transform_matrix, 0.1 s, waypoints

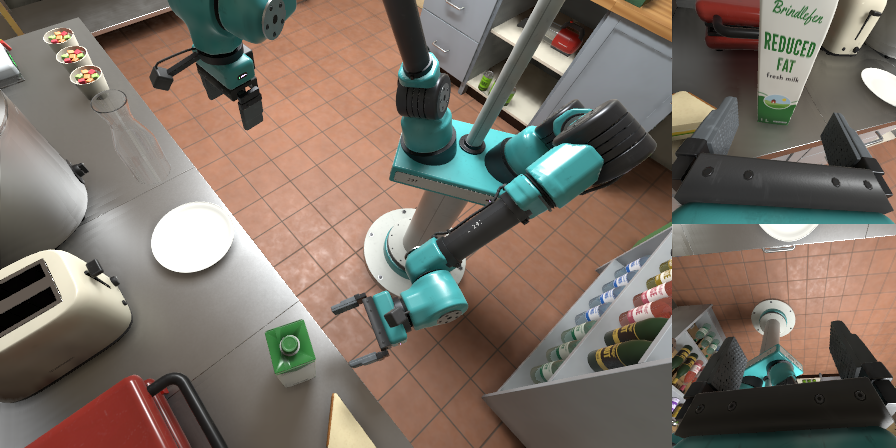R 479 -546 356, 0 0 -100, -47 -88 0, 94. L 755 -236 121, 56 -79 -25, -81 -58 1, 94. Camera 918 -245 808, -49 -10 -86, -29 96 5
right matrix: 0.884 -0.467 0.000 0.479 -0.467 -0.884 0.000 -0.546 0.000 0.000 -1.000 0.356; gripper: 0.094
left matrix: 0.150 -0.815 0.560 0.755 -0.198 -0.580 -0.791 -0.236 0.969 0.008 -0.248 0.121; gripper: 0.094

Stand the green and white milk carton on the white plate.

left matrix: 0.154 -0.811 0.565 0.755 -0.207 -0.585 -0.784 -0.235 0.966 0.004 -0.258 0.121
